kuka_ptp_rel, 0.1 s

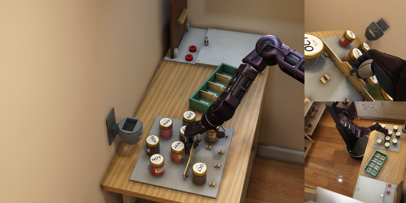R joints 99 27 -126 104 42 -43 85, 534 -25 70, 4 1 -100, 93 37 4, 1, tips 13 32 105, 17 47 105, 3 44 106, -11 43 103, -24 44 92. Torso joints 693. Base. Camera 37 1151 1417, 37 -66 -66, -89 -45 -4

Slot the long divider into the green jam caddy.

PTP_REL {A1 -0.12, A2 0.28, A3 0.62, A4 0.21, A5 0.30, A6 -0.47, A7 -0.57}
GRIP(0.5)
